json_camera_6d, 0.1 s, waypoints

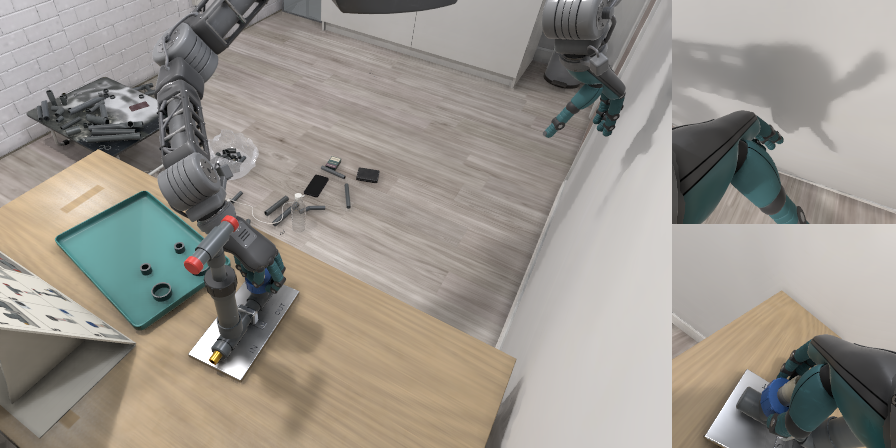R -141 98 855, -6 70 71, 89 36 -28, 39, tips 15 19 124, 24 73 125, 7 74 124, -10 40 61. L 428 -166 822, -11 69 71, -97 9 -24, 96, tips 15 12 123, 21 -106 124, 4 -106 125, -13 -107 122. Base. Camera 766, 5 -70 -71
{"right": {"position": [-0.141, 0.098, 0.855], "rotation": [0.452, -0.619, 0.642, 0.890, 0.359, -0.281], "gripper": 0.039, "thumb": [0.015, 0.019, 0.124], "index": [0.024, 0.073, 0.125], "middle": [0.007, 0.074, 0.124], "ring": [-0.010, 0.040, 0.061]}, "left": {"position": [0.428, -0.166, 0.822], "rotation": [0.232, 0.716, -0.658, -0.966, 0.093, -0.240], "gripper": 0.096, "thumb": [0.015, 0.012, 0.123], "index": [0.021, -0.106, 0.124], "middle": [0.004, -0.106, 0.125], "ring": [-0.013, -0.107, 0.122]}, "base": [0.000, 0.000, 0.000]}

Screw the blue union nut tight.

{"right": {"position": [-0.140, 0.099, 0.856], "rotation": [0.790, -0.407, 0.458, 0.610, 0.587, -0.531], "gripper": 0.025, "thumb": [0.017, 0.040, 0.119], "index": [0.023, 0.063, 0.123], "middle": [0.006, 0.063, 0.122], "ring": [-0.010, 0.041, 0.059]}, "left": {"position": [0.428, -0.166, 0.822], "rotation": [0.238, 0.708, -0.664, -0.965, 0.098, -0.242], "gripper": 0.096, "thumb": [0.015, 0.012, 0.123], "index": [0.021, -0.106, 0.124], "middle": [0.004, -0.106, 0.125], "ring": [-0.013, -0.107, 0.122]}, "base": [0.000, 0.000, 0.001]}
